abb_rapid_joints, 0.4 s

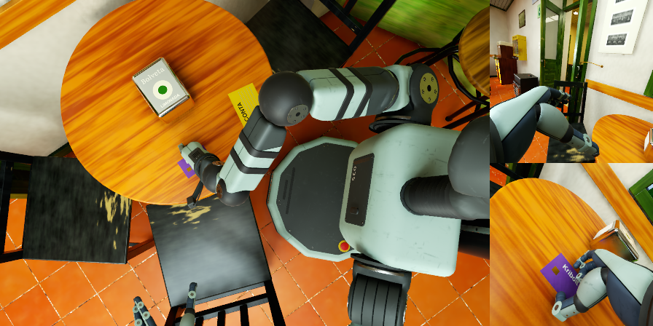R joints 121 -14 47 91 65 -5 49, 510 -15 759, 0 7 -100, 78 -63 -4, 33, tips 13 8 93, 13 70 91, 5 37 62, -9 34 56. L joints 152 89 65 129 49 3 -3, 471 255 1057, 42 -76 -50, -91 -38 -19, 81, tips 13 10 103, 18 -89 104, 3 -89 105, -11 -90 102. Torso joints 573. Camera 363 55 1709, 1 -9 -100, -99 -17 0
T_ROB_R: MoveAbsJ [121.1,-14.5,46.9,90.8,64.8,-5.4,49.0], vmax, fine, tool0;
T_ROB_R: g_MoveTo 32.8;
T_ROB_R: Set_thumb [13.0,7.8,92.5];
T_ROB_R: Set_index [13.2,69.7,91.5];
T_ROB_R: Set_middle [4.9,36.8,62.2];
T_ROB_R: Set_ring [-8.6,34.1,55.7];
T_ROB_L: MoveAbsJ [152.5,89.4,64.7,129.4,49.2,2.8,-2.9], vmax, fine, tool0;
T_ROB_L: g_MoveTo 80.6;
T_ROB_L: Set_thumb [12.6,10.3,103.3];
T_ROB_L: Set_index [17.8,-89.0,104.3];
T_ROB_L: Set_middle [3.4,-89.5,105.3];
T_ROB_L: Set_ring [-10.6,-90.1,102.1];
Set_torso [573.1];

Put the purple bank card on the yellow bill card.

T_ROB_R: MoveAbsJ [120.4,-14.8,46.6,90.5,64.6,-5.3,49.0], vmax, fine, tool0;
T_ROB_R: g_MoveTo 25.5;
T_ROB_R: Set_thumb [13.0,12.9,90.5];
T_ROB_R: Set_index [13.1,64.8,91.7];
T_ROB_R: Set_middle [4.9,36.8,62.3];
T_ROB_R: Set_ring [-8.6,34.1,55.8];
T_ROB_L: MoveAbsJ [152.4,89.3,64.6,129.3,49.1,2.7,-3.0], vmax, fine, tool0;
